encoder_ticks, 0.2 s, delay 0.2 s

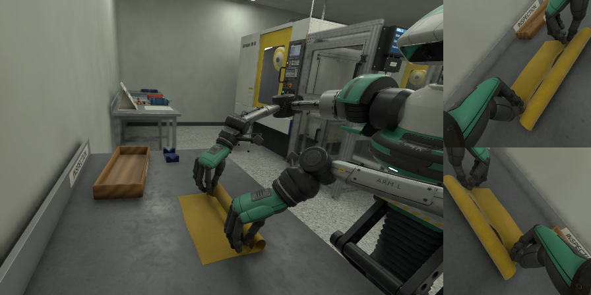R joints 70 73 -75 108 70 -43 14, 530 -269 907, 7 2 -100, 90 43 7, 0, tips 14 41 125, 21 53 126, 4 56 126, -13 55 122, -29 57 110. L joints 84 27 -91 100 44 -61 60, 529 -40 908, 7 -4 -100, -91 41 -7, 0, tips 14 -40 125, 21 -51 126, 4 -54 125, -13 -55 122, -29 -57 110. Torso joints 263. Base. Camera 733 305 1233, -36 -89 -30, -93 35 8
2843,2879,1199,3278,2848,1562,2205,0,14,41,125,21,53,126,4,56,126,-13,55,122,-29,57,110,3005,2359,1013,3191,2546,1359,2728,0,14,-40,125,21,-51,126,4,-54,125,-13,-55,122,-29,-57,110,263,0,0,2048

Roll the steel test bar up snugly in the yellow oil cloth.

2855,2870,1209,3270,2857,1545,2203,31,15,24,124,21,69,126,4,70,125,-13,70,121,-28,72,109,3016,2360,1024,3183,2565,1356,2711,30,15,-24,125,21,-69,126,4,-69,126,-12,-69,122,-28,-71,109,263,0,0,2048
